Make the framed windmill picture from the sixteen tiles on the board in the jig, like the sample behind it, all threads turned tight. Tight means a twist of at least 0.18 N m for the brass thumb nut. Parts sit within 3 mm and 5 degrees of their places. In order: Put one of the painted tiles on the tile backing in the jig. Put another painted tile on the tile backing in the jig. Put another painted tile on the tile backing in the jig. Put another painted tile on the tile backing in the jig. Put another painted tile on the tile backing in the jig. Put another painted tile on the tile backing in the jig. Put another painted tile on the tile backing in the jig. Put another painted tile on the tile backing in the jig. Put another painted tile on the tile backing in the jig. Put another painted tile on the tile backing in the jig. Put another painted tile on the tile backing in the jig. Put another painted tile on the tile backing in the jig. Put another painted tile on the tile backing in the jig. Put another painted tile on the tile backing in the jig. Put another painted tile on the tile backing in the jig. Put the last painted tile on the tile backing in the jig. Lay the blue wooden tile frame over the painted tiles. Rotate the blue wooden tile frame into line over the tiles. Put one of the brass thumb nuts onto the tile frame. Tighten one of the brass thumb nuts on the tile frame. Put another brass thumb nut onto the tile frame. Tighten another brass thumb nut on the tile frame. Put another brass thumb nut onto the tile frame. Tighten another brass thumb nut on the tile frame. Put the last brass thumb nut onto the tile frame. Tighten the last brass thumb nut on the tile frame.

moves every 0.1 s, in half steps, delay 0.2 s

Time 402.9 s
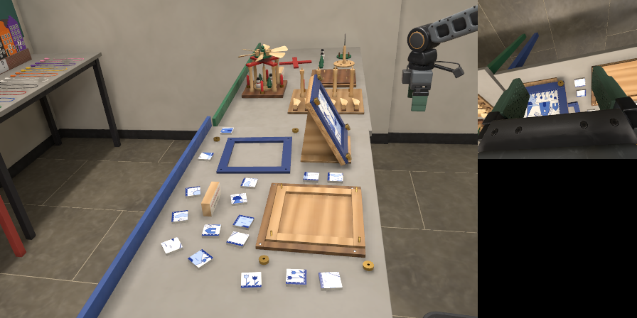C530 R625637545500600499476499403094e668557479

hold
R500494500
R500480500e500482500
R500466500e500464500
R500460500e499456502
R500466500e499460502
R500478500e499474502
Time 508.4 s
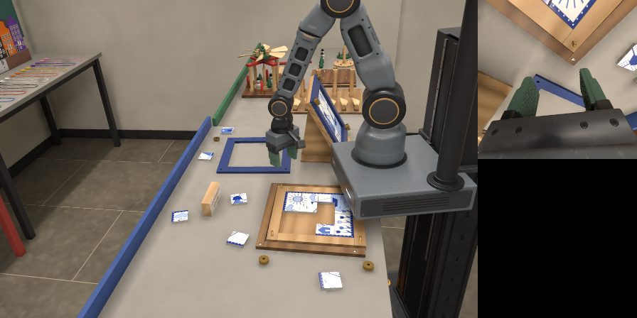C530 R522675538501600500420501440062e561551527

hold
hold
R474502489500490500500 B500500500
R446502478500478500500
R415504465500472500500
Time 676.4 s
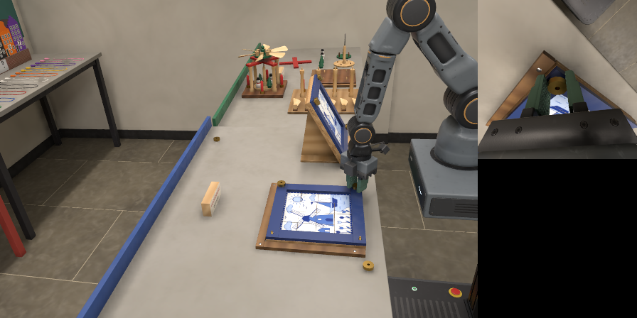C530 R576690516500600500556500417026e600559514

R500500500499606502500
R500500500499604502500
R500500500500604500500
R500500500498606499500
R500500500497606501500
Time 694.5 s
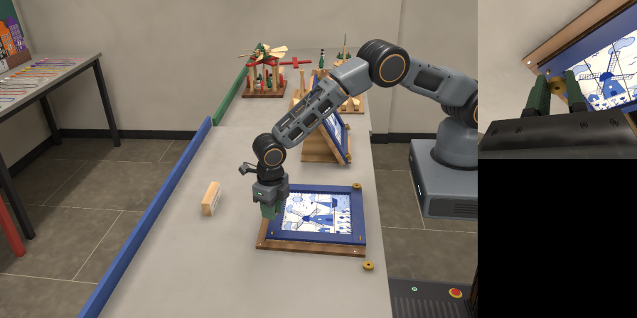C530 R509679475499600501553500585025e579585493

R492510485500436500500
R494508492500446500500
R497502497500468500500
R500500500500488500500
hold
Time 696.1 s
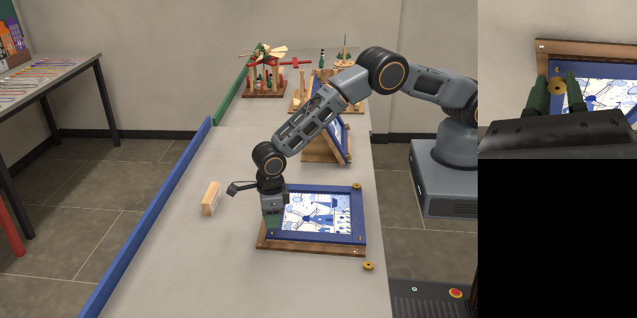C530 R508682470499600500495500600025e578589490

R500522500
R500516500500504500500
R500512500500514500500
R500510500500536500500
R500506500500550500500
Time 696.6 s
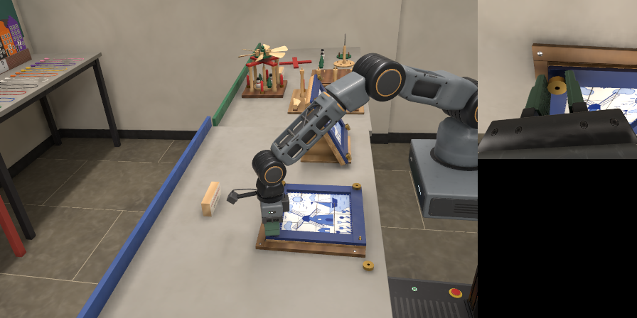C530 R508689470500600500498500600025e577592489

R500504500498536499500
R500502500500514500500
hold
hold
R500502500500548500500
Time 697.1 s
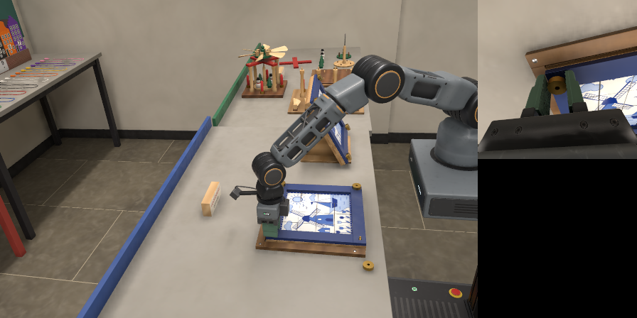C530 R508689470500600501525500597025e576593489

R500502500497594501500
R500502500497612501500
R500502500499614502500
R500502500500616500500
R500502500497614501500
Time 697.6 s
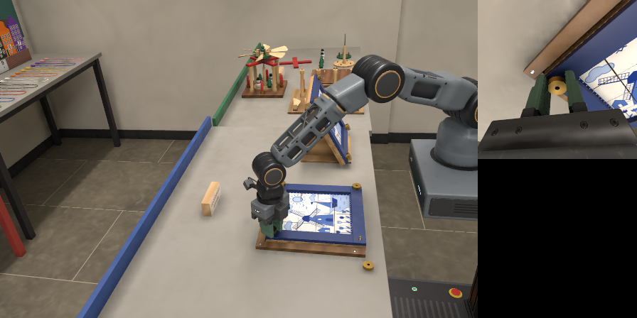C530 R508689470500600500579500562025e576593489

R500502500497614501500
R500502500497614501500
R498502499499616502500
R497502501499616502500
R497502501499614502500
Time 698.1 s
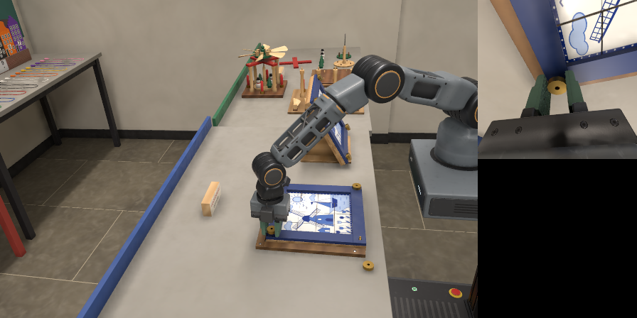C530 R508690470500600500592500461025e576593489

R497502501499614502500
R499502502499614502500
R499502502499614502500
R499502502499616502500
R499502502499616502500
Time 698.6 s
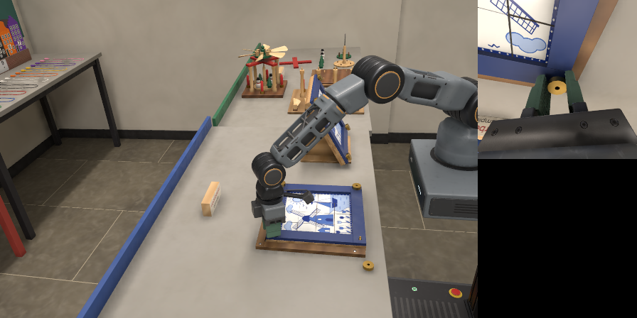C530 R508690470500600501511501401025e576594489

R499502502499614502500
R499502502497614501500
R499502502497614501500
R499502502499616502500
R499500502499614502500
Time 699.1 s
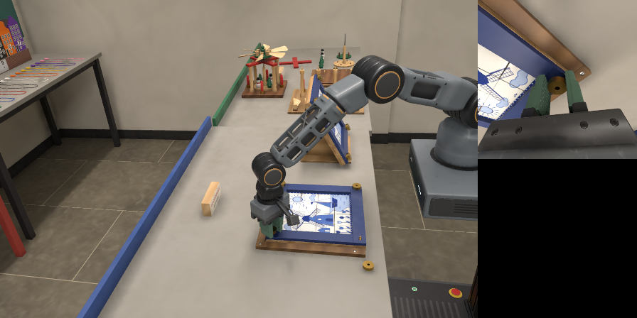C530 R508690470500600500418500443025e576594489

R499500502499614502500
R499500502499614502500
R499500502499616502500
R499502502499616502500
R499502502499608502500
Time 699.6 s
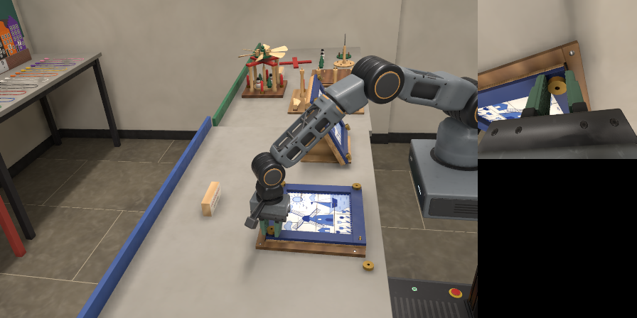C530 R508690470501600500410500544025e576594489

R499500502499568502500
hold
hold
hold
R499502502502500501510
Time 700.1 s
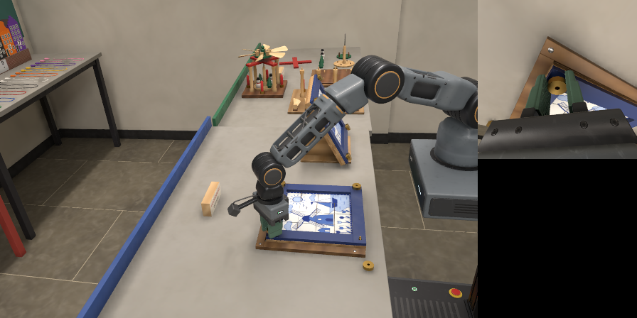C530 R508690470500600500453500588025e576594490

hold
hold
hold
hold
R500500500
R501498498500472500500
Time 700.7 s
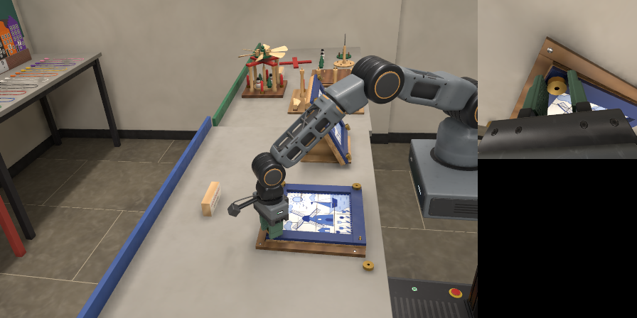C530 R508690471500600500453500588035e576594489

R500498500500426500500
R500500500500392500500
R500500500500382500500
R500500500500380500500
R499500502503380499500
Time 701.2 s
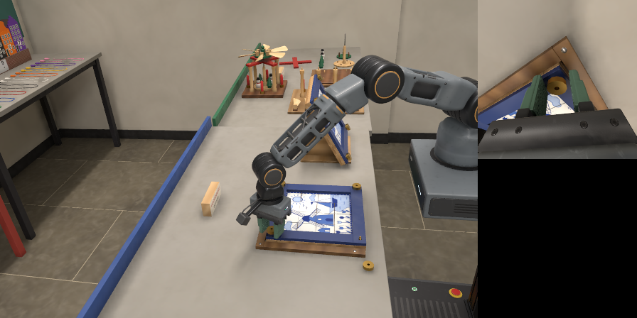C530 R508690470500600500412500548035e576594490

R499500502503380499500
R500500500501382498500
R500500500500382500500
R500500500500380500500
R500498500503378499500
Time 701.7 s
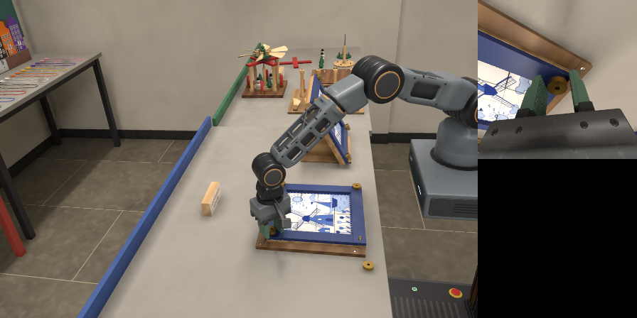C530 R508690471500600500418500443035e576594489

R498498499503378499500
R500500500501380498500
R500500500501380498500
R500500500500380500500
R501500498500380500500
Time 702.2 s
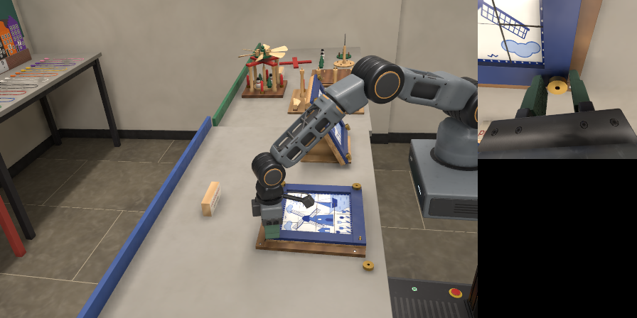C530 R508690470500600500516500401035e576594489

R500500500503382499500
R500500500503382499500
R500500500500380500500
R502500501500380500500
R502500501503380499500
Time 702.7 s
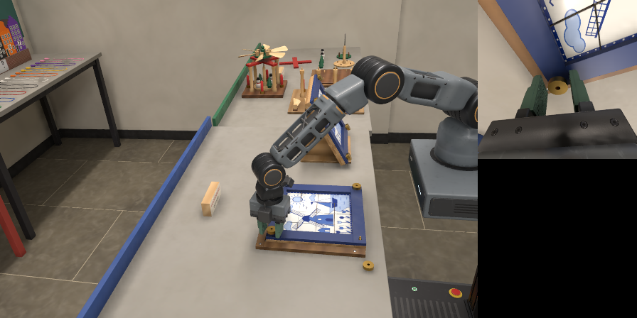C530 R508690470500600501596500471035e576594489

R500500500503380499500
R500500500500380500500
R500500500500380500500
R500500500501380498500
R500500500503380499500
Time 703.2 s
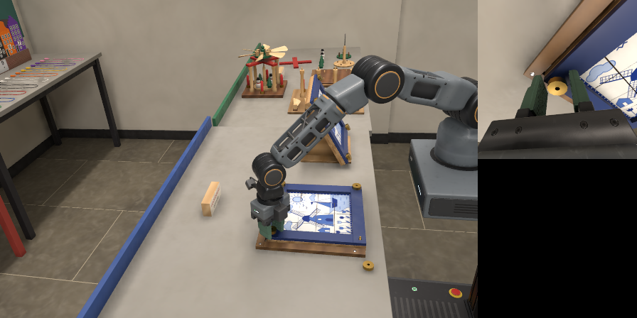C530 R508690470500600500569500573035e576594489

R499500502500408500500
R500498500500454500500
hold
R500500500
hold
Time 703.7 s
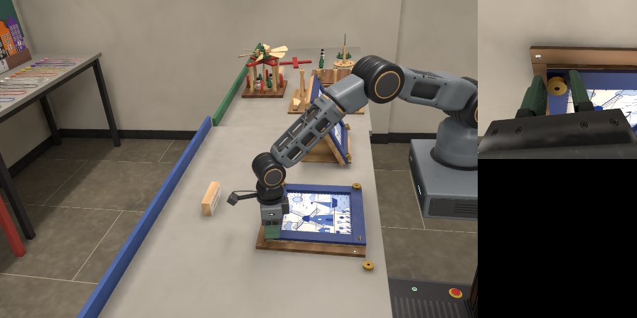C530 R508690470500600500499500600035e576594489

hold
R500500500500500500489
hold
hold
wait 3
R500500500500508500500
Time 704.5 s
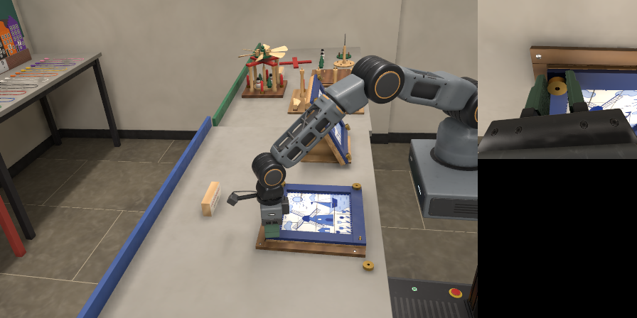C530 R508690470500600500499500600026e576594489

R500500500500550500500
R500500500499594502500
R500500500499614502500
R500500500497618501500
R500500500497622501500
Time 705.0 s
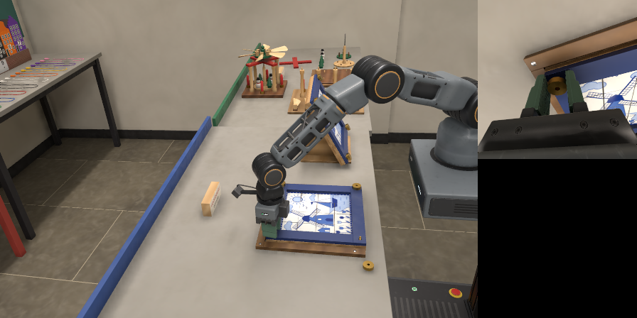C530 R508690470499600501544500590026e576594489

R500500500498622499500
R500500500498620499500
R500500500499618502500
R498500499499620502500
R498500499497620501500
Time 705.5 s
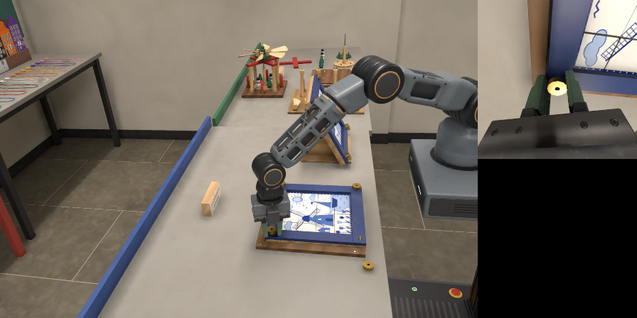C530 R508690470500600500600500500026e576594489

R498500499497620501500
R498500499500620500500
R498500499500620500500
R497500501499620502500
R497500501499620502500
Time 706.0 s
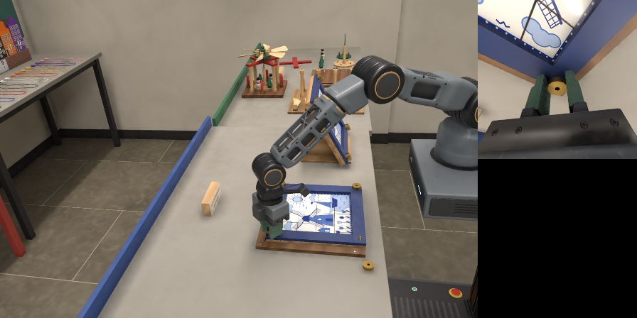C530 R508690470500600501544501410026e576594489

R497500501497620501500
R497500501497620501500
R499500502499620502500
R499500502499620502500
R499500502499620502500
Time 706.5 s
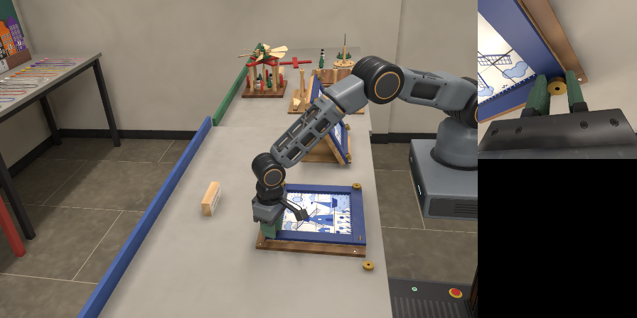C530 R508690470500600500439500421026e576594489

R499500502499620502500
R499500502499620502500
R500500500499622502500
R500500500499620502500
R500500500497620501500
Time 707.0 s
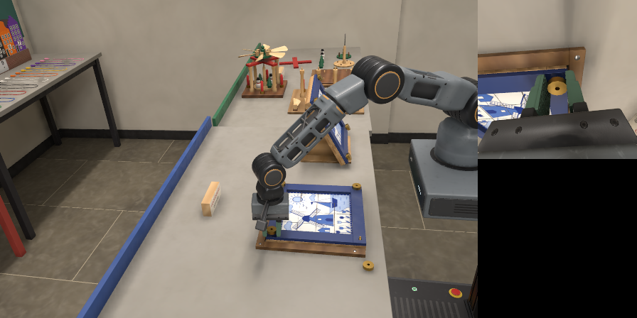C530 R508690470500600501402500520026e576594489

R500500500497612501500
R499500502500570500500
R499500502500526500500
hold
hold
